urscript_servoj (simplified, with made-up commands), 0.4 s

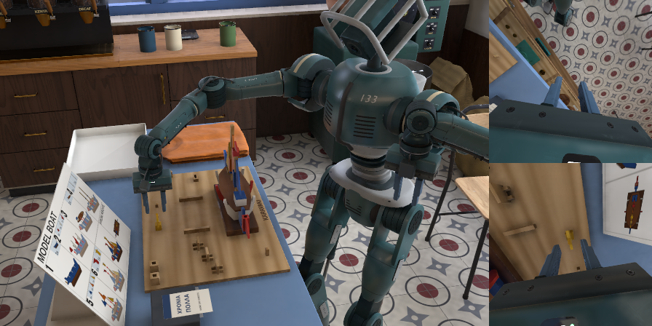R joints 88 35 -104 53 -82 76 -43, 600 -319 950, 0 0 -100, 87 -49 0, 38. L joints 114 82 -85 137 -66 107 -106, 270 299 1153, -1 0 -100, -26 96 0, 32. Torso joints 465. Base. Camera 1184 785 1809, -56 -66 -50, -76 65 -1
right: servoj([1.5283, 0.6109, -1.8079, 0.9320, -1.4381, 1.3349, -0.7462])
right: rq_move(166)
left: servoj([1.9927, 1.4276, -1.4893, 2.3852, -1.1469, 1.8649, -1.8496])
left: rq_move(180)
set_torso([0.465])
set_base([0.000, 0.000, 0.0000])

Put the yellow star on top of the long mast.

right: servoj([1.4568, 0.5838, -1.8096, 0.8845, -1.4479, 1.2722, -0.7620])
set_base([0.000, 0.000, 0.0004])
